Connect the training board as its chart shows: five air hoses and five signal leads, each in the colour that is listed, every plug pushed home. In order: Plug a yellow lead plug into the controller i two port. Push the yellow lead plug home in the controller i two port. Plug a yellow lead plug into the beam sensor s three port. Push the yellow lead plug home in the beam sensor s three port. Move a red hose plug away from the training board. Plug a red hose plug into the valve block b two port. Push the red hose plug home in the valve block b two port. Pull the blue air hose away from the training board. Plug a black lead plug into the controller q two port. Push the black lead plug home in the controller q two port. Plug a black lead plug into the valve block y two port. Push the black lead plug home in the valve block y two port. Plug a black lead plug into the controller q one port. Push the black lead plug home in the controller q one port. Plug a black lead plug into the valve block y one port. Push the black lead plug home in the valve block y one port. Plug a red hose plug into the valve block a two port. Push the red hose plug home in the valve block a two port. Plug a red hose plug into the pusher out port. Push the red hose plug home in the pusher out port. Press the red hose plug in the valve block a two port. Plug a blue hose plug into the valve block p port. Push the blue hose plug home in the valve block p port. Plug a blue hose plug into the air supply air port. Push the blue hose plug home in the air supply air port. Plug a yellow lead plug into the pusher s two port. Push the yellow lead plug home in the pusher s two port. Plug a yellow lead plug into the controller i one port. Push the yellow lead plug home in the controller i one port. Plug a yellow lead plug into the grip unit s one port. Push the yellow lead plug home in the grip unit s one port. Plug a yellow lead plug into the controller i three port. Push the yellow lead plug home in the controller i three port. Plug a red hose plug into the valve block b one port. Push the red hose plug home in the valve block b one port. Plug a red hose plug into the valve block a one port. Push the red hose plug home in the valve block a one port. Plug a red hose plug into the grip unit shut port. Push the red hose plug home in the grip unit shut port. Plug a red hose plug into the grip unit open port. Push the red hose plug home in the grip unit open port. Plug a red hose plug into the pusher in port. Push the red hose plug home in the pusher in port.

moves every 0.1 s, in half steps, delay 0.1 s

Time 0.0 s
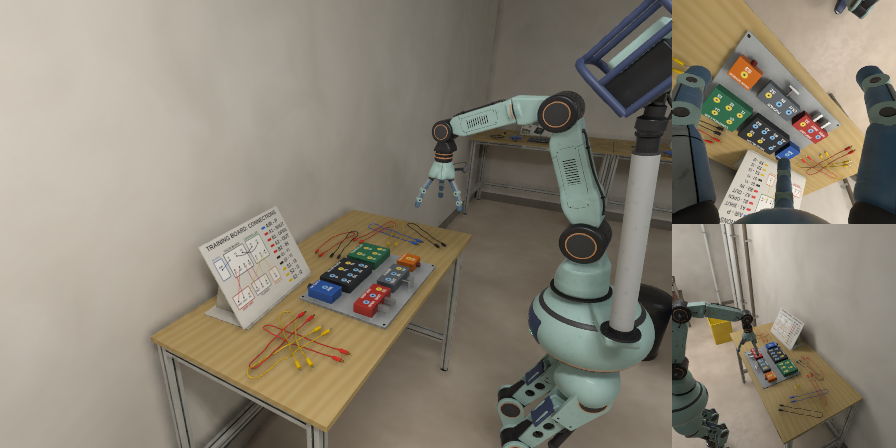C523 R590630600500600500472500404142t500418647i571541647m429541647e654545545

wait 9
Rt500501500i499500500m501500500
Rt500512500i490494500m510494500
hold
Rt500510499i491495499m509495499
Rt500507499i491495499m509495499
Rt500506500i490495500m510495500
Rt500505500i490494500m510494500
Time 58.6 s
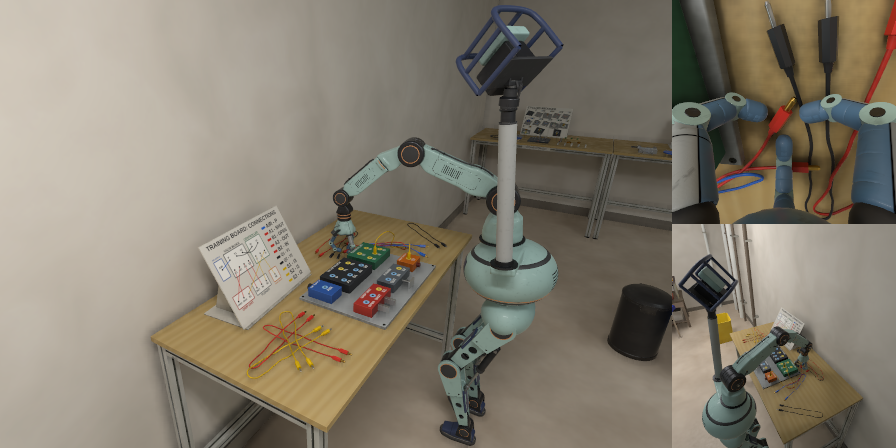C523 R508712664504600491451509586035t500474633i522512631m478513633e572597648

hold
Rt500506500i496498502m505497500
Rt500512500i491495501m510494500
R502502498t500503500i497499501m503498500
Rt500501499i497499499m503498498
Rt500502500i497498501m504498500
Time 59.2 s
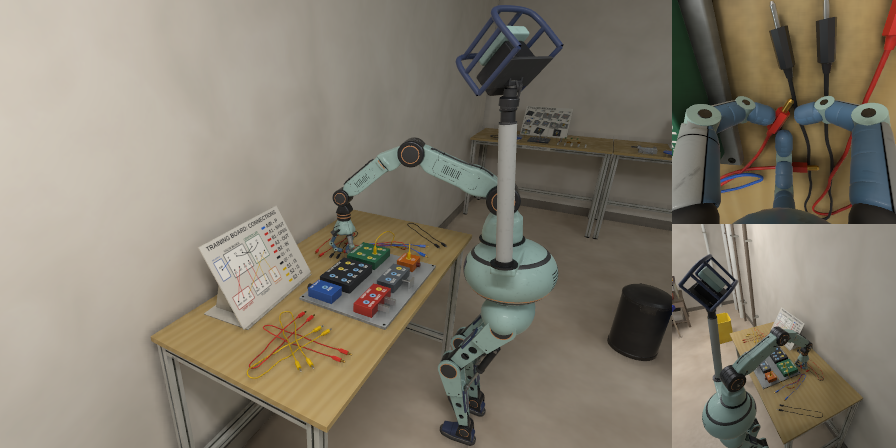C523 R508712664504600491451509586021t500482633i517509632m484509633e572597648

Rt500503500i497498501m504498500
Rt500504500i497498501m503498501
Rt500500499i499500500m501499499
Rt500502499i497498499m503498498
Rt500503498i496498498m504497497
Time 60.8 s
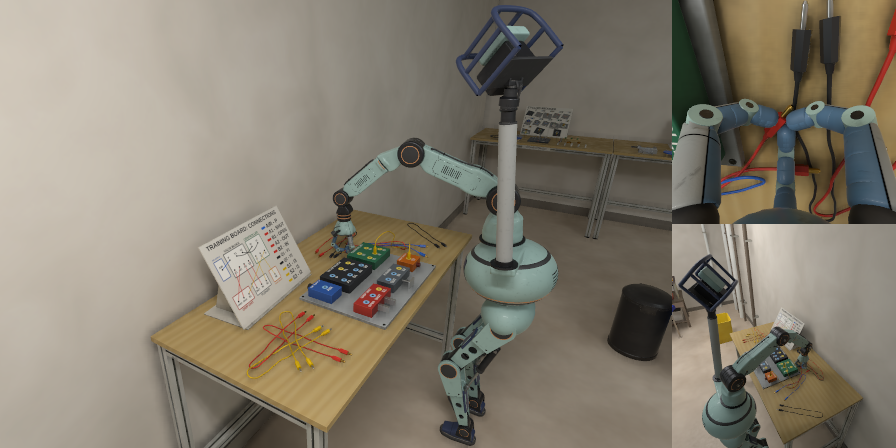C523 R508712664504600491451510586009t500485632i510506630m492507631e572597648

R500484500m501497499
R500468500t500503499i500499500
R500460500i500499500m500497499
R500460500t500502499i501499500
R500462500i501500501m499498500
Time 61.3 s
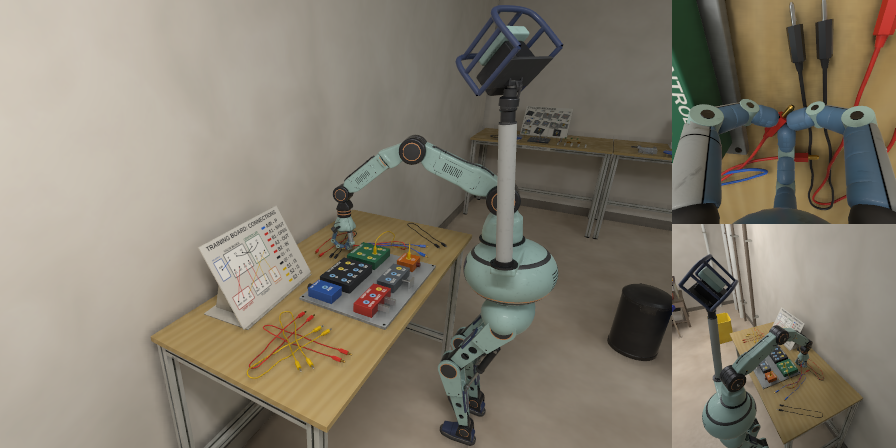C523 R509705664504600491451510587009t500485632i509507631m492508632e574593647

R500464500i502500501
R500478500t500501500m499498500
hold
hold
R500500500
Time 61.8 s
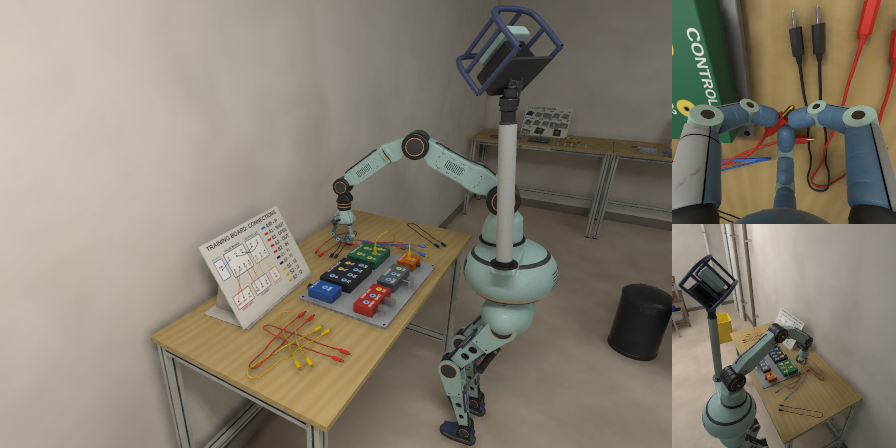C523 R508699664504600491451510586011t500485633i511507632m491508632e575590647

hold
hold
R505490505502514498500
R510478513502534498500
R526472532504550499500
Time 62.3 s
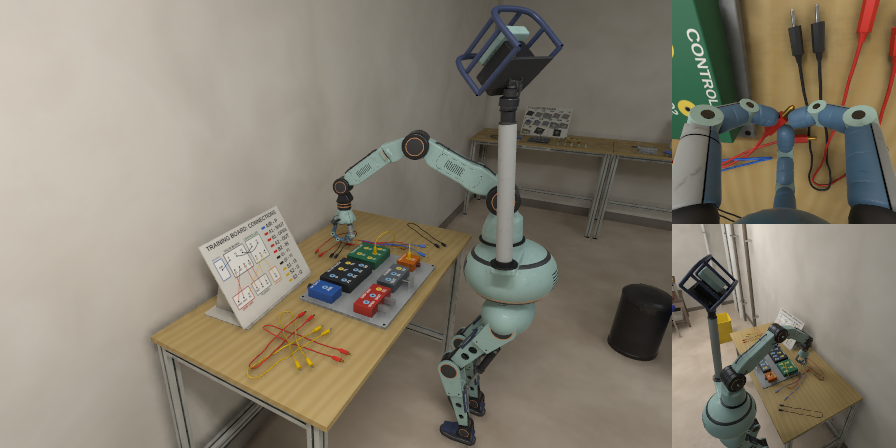C523 R509699664505600492454509589011t500485633i511507632m491507632e576589647

R545474553504562499500
R563482573504566499500
R572492582504564499500
R575496587504560499500
R575498587502554498500m499499500
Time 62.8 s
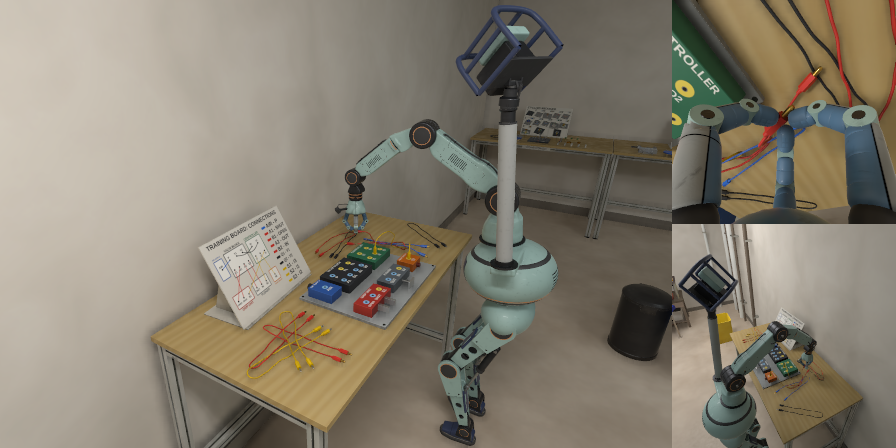C523 R524693682501600494514506599011t500485633i511507632m491507632e587578655

R575500587502552498500
R577502589502554498500
R575506587502552498500
R575510587502552500500
R575520589504558501500
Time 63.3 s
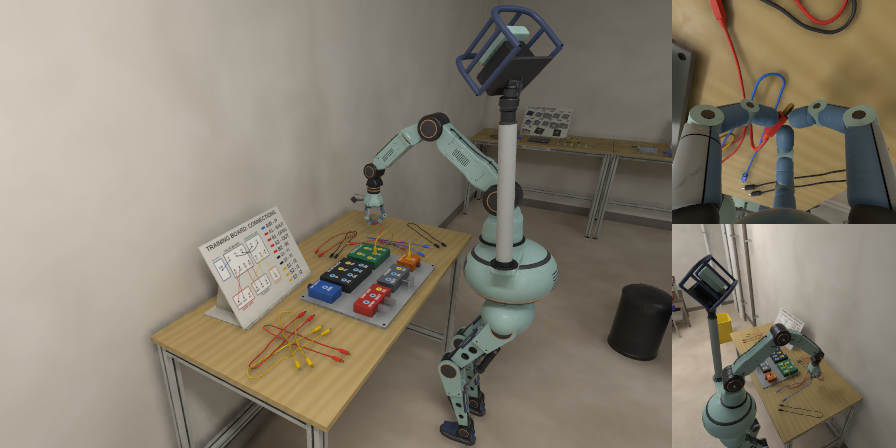C523 R544694706499600495560505580011t500485633i511507632m490507633e597576667

R574530583502562500500
R556530564502554500500
R535526541502540500500
R525538528502542500500
R521556523502550500500
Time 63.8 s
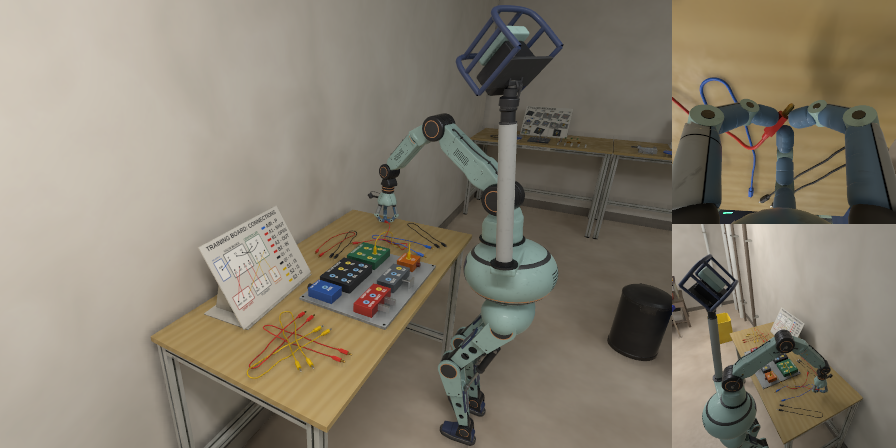C523 R559701723496600498590505542011t500485633i511507632m489507633e602580676

R514550516500536500500
R505530507500514500500
R500516500
R498510498
R500506500
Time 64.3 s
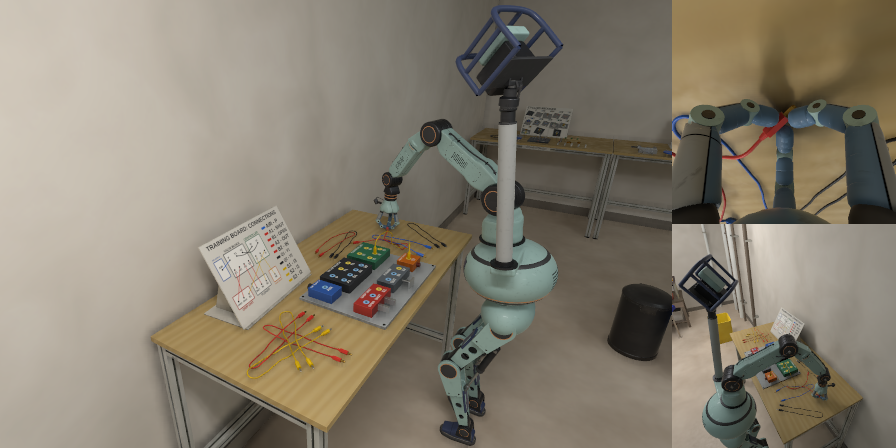C523 R562711726496600498597505522011t500486633i512507632m489507633e601585680

hold
Ri501501501m501499499
hold
hold
R500500500
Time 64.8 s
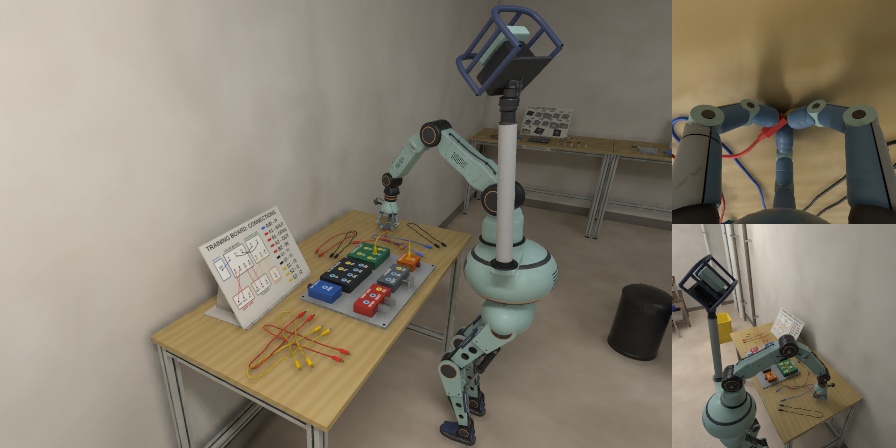C523 R562711726495600499597505522011t500486633i511506631m489507633e601585680

R500498500i500500501
Rt500499500i501500500m499501500
Rt500496500i503502500m497502500
Rt500494500i505503500m495503500
R500498500t500489500i509505501m489505500
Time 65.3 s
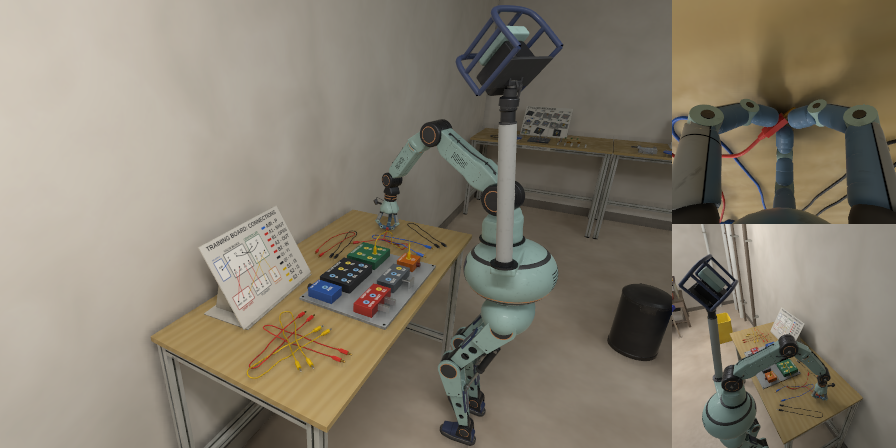C523 R562711726496600499597505523013t500484633i512507631m488508633e601585680

R500488500t500492500i508505501
R500476500m494503500
R500458500
R500448500
R500462500
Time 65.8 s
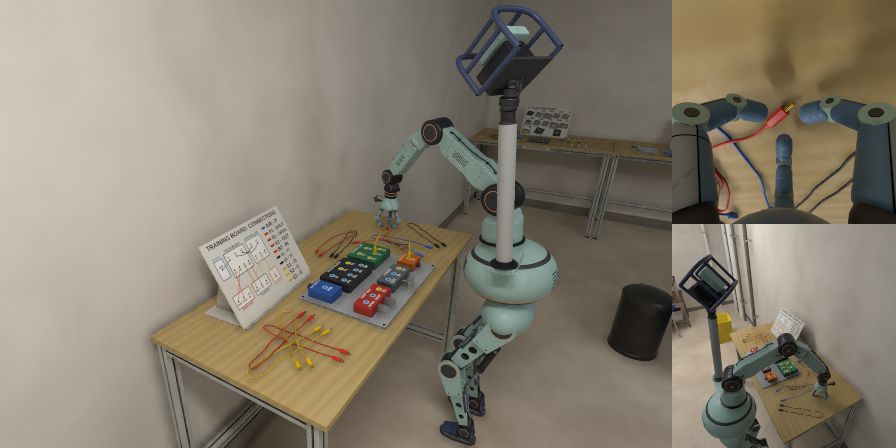C523 R562706726496600499597505523034t500474633i521513632m478513633e602582678

R500486500
R500500500
hold
hold
hold
R493486489499500510500t500507500i496498501m504497500
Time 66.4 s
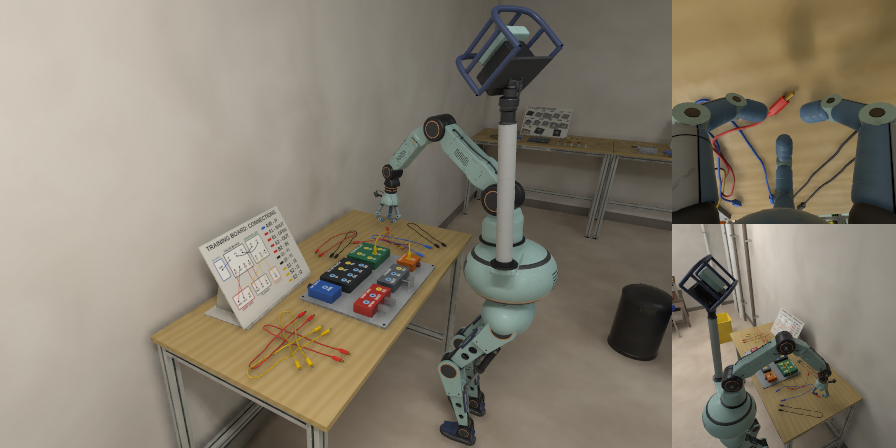C523 R562701726496600499597505523035t500474633i522513632m478513633e603579677

R481472475495498520500
R463470449493496525500i496497500m504497500
R445478426492496529500t500500499i498499499m502499499
R433488412492498529500t500502498i496497497m505498497
R428496406492498527500t500499499i498499499m502499499
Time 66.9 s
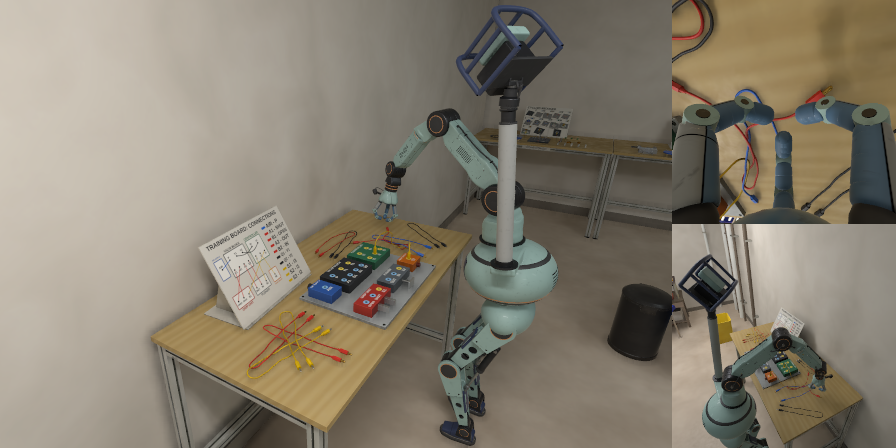C523 R551695713476597494594525524024t500480632i517510632m482510632e605571670

R431502412493498525500t500502499i496498498m504498498
R440504421493498525500t500498501i501501501m498501501
R451510433493498523500t500501500i499499500m501499500
R459514446493498521500t500500501i502501502m498501502
R473516464496498518500
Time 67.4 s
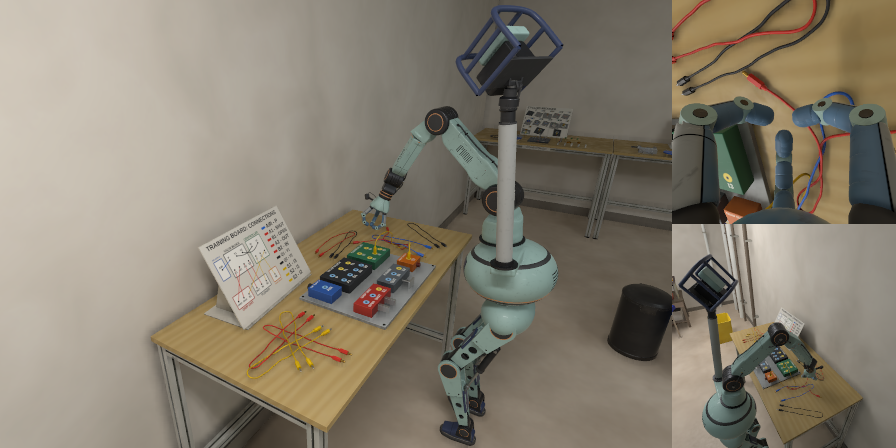C523 R536696693457589488586545524021t500480632i515509631m485509631e601570664

R485516480496498512500
R490524485496498512500
R492534487496498514500
R495524493
hold
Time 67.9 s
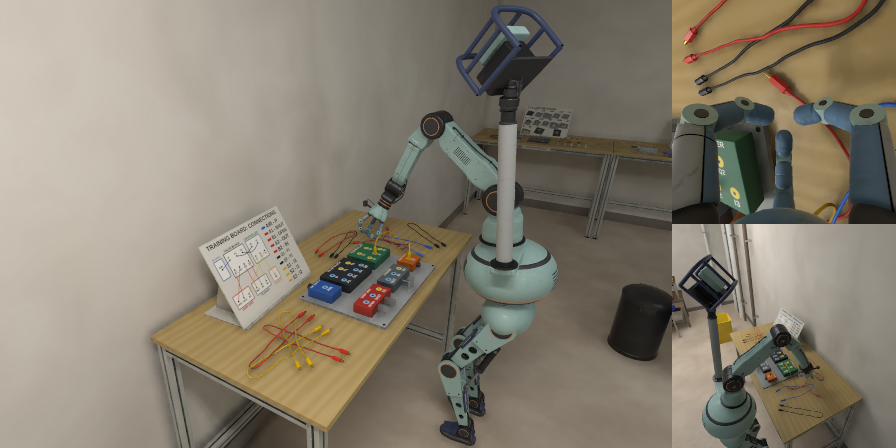C523 R531702686446583484579556523022t500481632i516510633m484509633e597575666

hold
R500500500
R498502500
R484506500
R470512500
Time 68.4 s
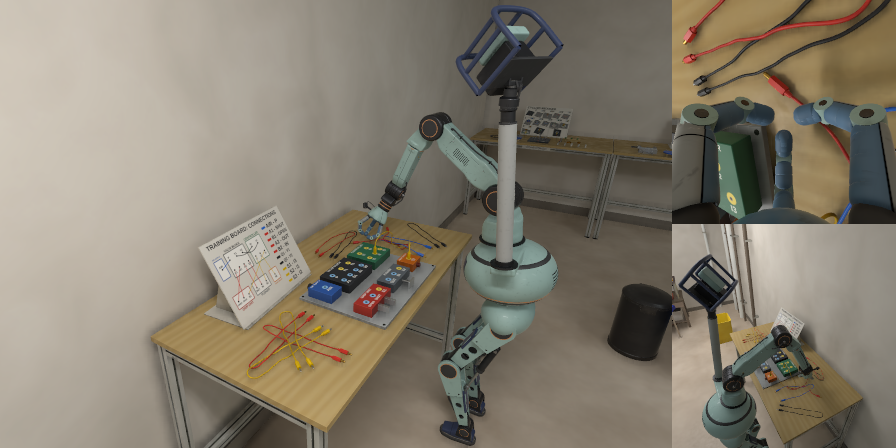C523 R529703686445582484579557523022t500481632i516510633m484509633e596577667

R464520499
R464524499500498498500
R476520501
R486514500
R492514499
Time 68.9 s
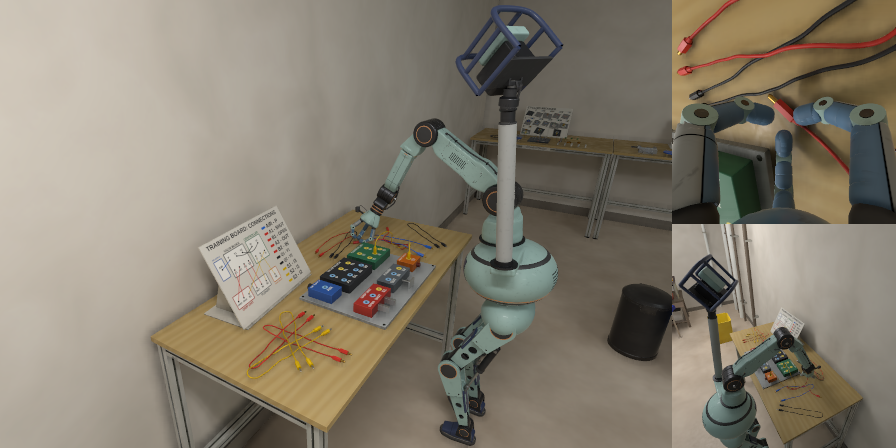C523 R522708686446583483579556524022t500481632i516510633m484509633e591583667

R492518499
R494514499
hold
hold
Rt500505500i496498500m504498500
R498502500
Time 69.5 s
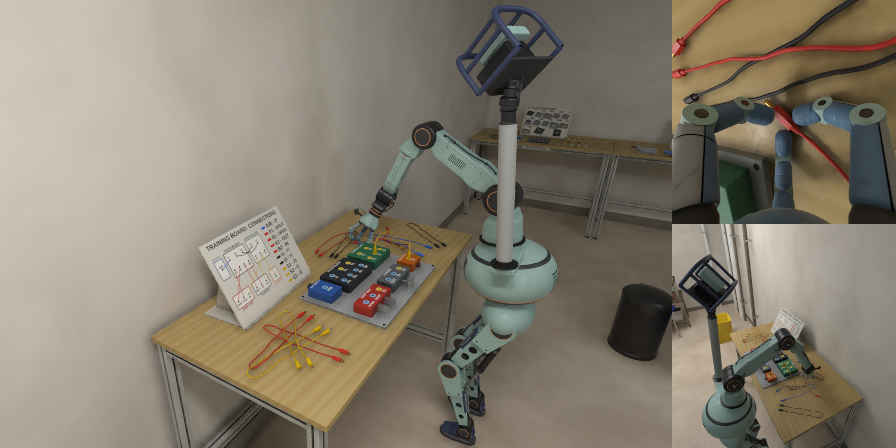C523 R521710686446583483579556524020t500482632i516508632m484508632e590585668

Rt500505500m504498500
R498502500t500499500i500501500m501500500
Rt500501499i497499498m503499498
Rt500504498i494497497m506497497
Rt500506497i493497496m507497496
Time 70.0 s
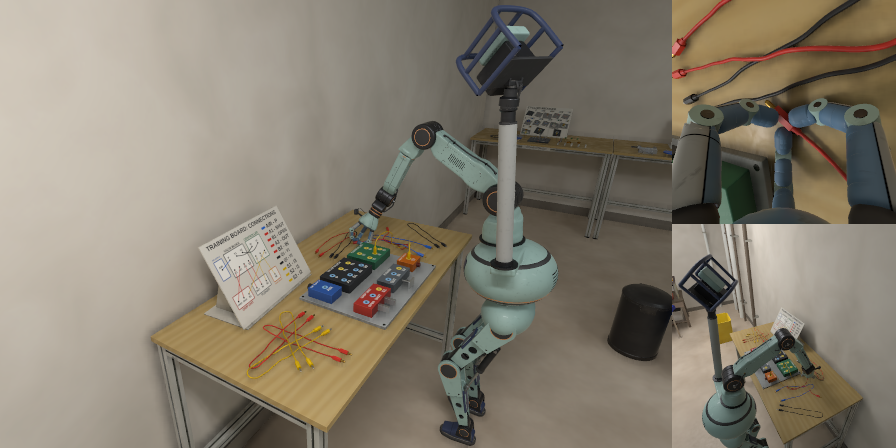C523 R520711686446583483579556524012t500486632i512506631m488506632e590585668

Rt500504498
Ri493498496m507498496
hold
Rt500500501
R500502500
Rm507498495
R500504500i492498495
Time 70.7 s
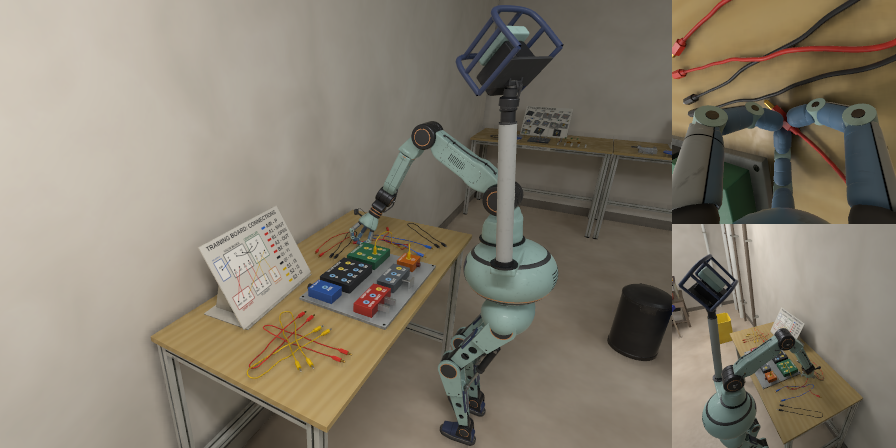C523 R520711686446582483579557524008t500490630i512505632m488505632e590585668

hold
Rm508499495
Ri493499496
hold
R500498500
